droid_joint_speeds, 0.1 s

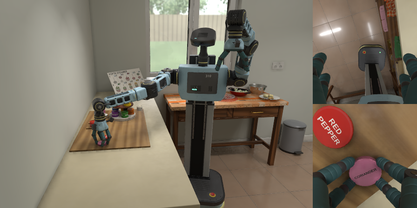R joints 84 10 98 49 90 80 61, 513 -555 25, 0 0 -100, 50 86 1, 29, tips 20 -22 130, 19 24 131, -19 24 131, -19 -22 131. L joints 146 2 -138 41 -25 111 -64, 499 114 454, 0 0 -100, 0 -100 0, 112, tips 19 66 131, 19 -66 131, -19 -66 131, -19 66 131. Torso joints 642. Base. Camera 1590 -65 605, -94 -16 -30, -16 99 0

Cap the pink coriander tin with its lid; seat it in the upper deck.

[0.05, -0.03, -0.02, 0.06, -0.02, 0.04, -0.02, 0.89, 0.000, -0.001, 0.010, 0.000, 0.000, 0.000, 0.000, 0.000, 0.000, 0.000, 0.000, 0.000, 0.00, 0.00, 0.00, 0.00, 0.00, 0.00, 0.00, 0.00, 0.000, 0.000, 0.000, 0.000, 0.000, 0.000, 0.000, 0.000, 0.000, 0.000, 0.000, 0.000, 0.000, 0.000, 0.000, 0.00]
